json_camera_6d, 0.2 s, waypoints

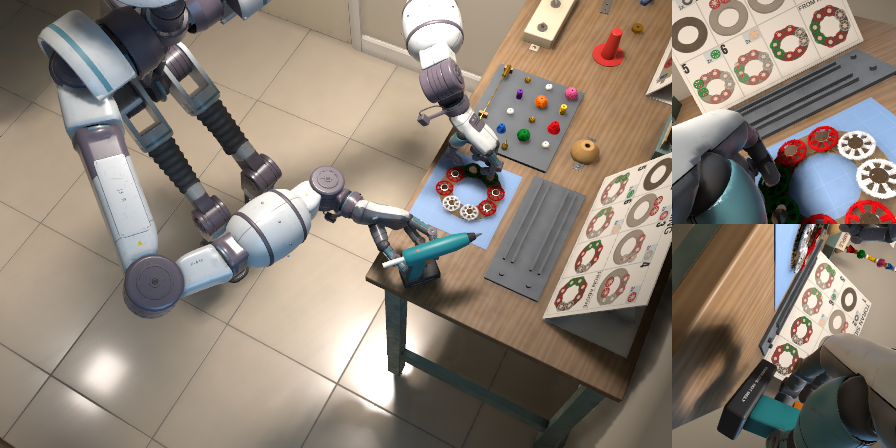R 159 88 1517, 34 89 -30, 94 -31 14, 39, tips 26 49 153, 34 96 156, 5 121 154. L 339 -141 1695, 1 58 81, -88 -38 29, 29, tips 24 -24 134, 24 -92 135, 8 -54 93. Base. Camera 1476, -8 -48 -88
{"right": {"position": [0.159, 0.088, 1.517], "rotation": [-0.033, 0.325, 0.945, 0.940, -0.312, 0.140], "gripper": 0.039, "thumb": [0.026, 0.049, 0.153], "index": [0.034, 0.096, 0.156], "middle": [0.005, 0.121, 0.154]}, "left": {"position": [0.339, -0.141, 1.695], "rotation": [-0.477, 0.718, -0.507, -0.879, -0.382, 0.287], "gripper": 0.029, "thumb": [0.024, -0.024, 0.134], "index": [0.024, -0.092, 0.135], "middle": [0.008, -0.054, 0.093]}, "base": [0.000, 0.000, 0.000]}

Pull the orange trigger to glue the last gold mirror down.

{"right": {"position": [0.159, 0.088, 1.516], "rotation": [-0.029, 0.325, 0.945, 0.939, -0.314, 0.137], "gripper": 0.024, "thumb": [0.031, 0.072, 0.144], "index": [0.031, 0.073, 0.151], "middle": [0.005, 0.121, 0.154]}, "left": {"position": [0.311, -0.128, 1.687], "rotation": [-0.380, 0.787, -0.485, -0.923, -0.291, 0.252], "gripper": 0.030, "thumb": [0.024, -0.023, 0.134], "index": [0.024, -0.092, 0.135], "middle": [0.008, -0.054, 0.094]}, "base": [0.000, 0.000, 0.000]}
